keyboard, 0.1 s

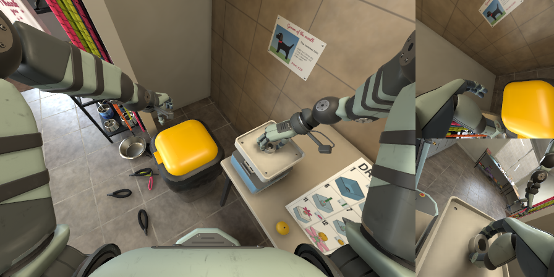R 206 516 298, 0 100 3, -100 0 4, 33, tips 13 15 105, 20 60 105, 5 61 105, -8 37 47. L -152 497 423, 0 100 1, -20 1 -98, 64, tips 13 -1 105, 20 -78 105, 5 -77 105, -8 -34 56. Base. Head 0 57. Camera 700, 0 84 54, 100 0 0

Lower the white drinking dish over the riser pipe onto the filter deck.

R> a1 f3 x14 thumb 0 -2 1 index 0 1 0 middle 0 1 1 L> x1
